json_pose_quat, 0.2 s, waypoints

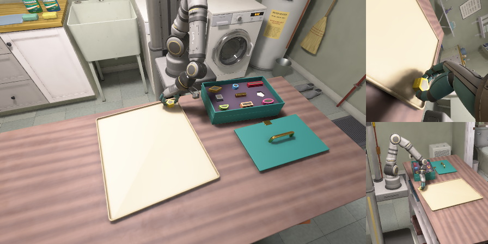R 294 -111 886, -24 3 -97, -13 -99 0, 32, tips 13 17 104, 20 61 105, 6 63 105. Base. Camera 903 -253 1478, -61 21 -76, 30 95 2
{"arm": {"position": [0.294, -0.111, 0.886], "rotation": [0.008, -0.990, 0.066, 0.123], "gripper": 0.032, "thumb": [0.013, 0.017, 0.104], "index": [0.020, 0.061, 0.105], "middle": [0.006, 0.063, 0.105]}, "base": [0.000, 0.000, 0.000]}

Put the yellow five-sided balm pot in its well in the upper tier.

{"arm": {"position": [0.293, -0.111, 0.885], "rotation": [0.008, -0.990, 0.066, 0.122], "gripper": 0.028, "index": [0.019, 0.060, 0.105], "middle": [0.006, 0.058, 0.105]}}
